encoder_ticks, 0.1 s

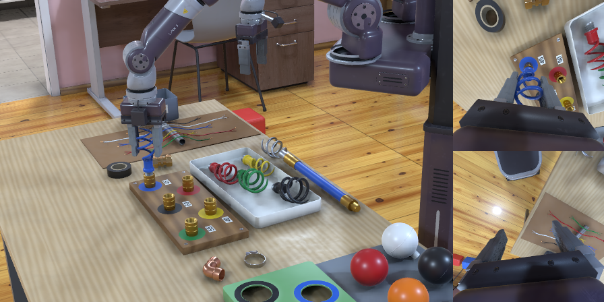R joints -31 27 28 89 0 37 31, 414 27 177, 0 0 -100, 0 100 0, 94. L joints 42 54 19 61 0 46 66, 443 531 112, 0 0 -100, -95 -31 0, 44. Torso joints 769. Camera -513 1854 803, 45 -80 -40, -88 -47 -4
1691,2352,2364,3057,2047,2467,2405,94,2525,2657,2269,2738,2051,2573,2800,44,769

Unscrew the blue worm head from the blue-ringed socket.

1691,2350,2365,3059,2047,2465,2406,94,2527,2654,2269,2741,2050,2581,3155,37,769
